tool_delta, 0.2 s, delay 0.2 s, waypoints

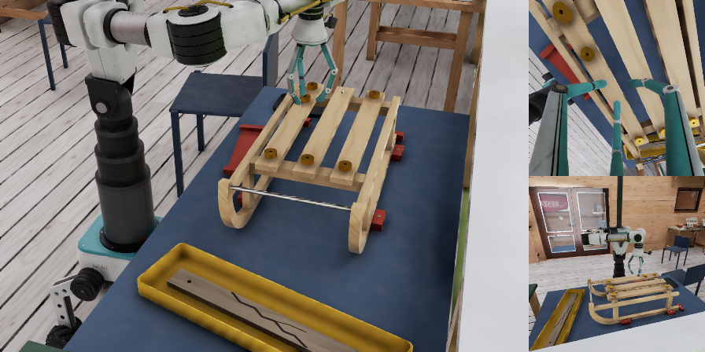R 108 677 1412, 0 100 -1, 26 0 -97, 45, tips 0 -29 199, 25 15 199, -25 15 199. Base. Camera 907, 0 54 84, 100 -1 0

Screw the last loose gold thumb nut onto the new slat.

R518439500500500383501t500501500i500499500m501501500 B500500500
